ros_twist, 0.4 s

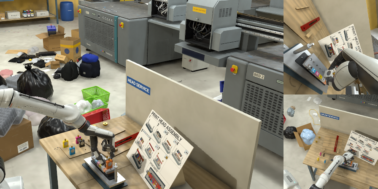R 585 -45 106, 10 -44 -89, 98 19 1, 11, tips 18 43 176, 22 87 178, 9 64 89, -15 61 79, -31 59 72. Base. Camera 229 -1426 1055, 33 86 -39, 94 -35 3

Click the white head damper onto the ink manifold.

twist: {linear: {x: 0.001, y: 0.001, z: 0.009}, angular: {x: 0.01, y: 0.01, z: 0.09}}
gripper: {position: 0.000}
thumb: {thumb_x: 0.000, thumb_y: 0.000, thumb_z: 0.000}
index: {index_x: 0.000, index_y: 0.000, index_z: 0.000}
middle: {middle_x: 0.000, middle_y: 0.000, middle_z: 0.000}
ring: {ring_x: 0.000, ring_y: 0.000, ring_z: 0.000}
little: {little_x: 0.000, little_y: 0.000, little_z: 0.000}
cmd_vel: {linear: {x: 0.000, y: 0.000}, angular: {z: 0.000}}
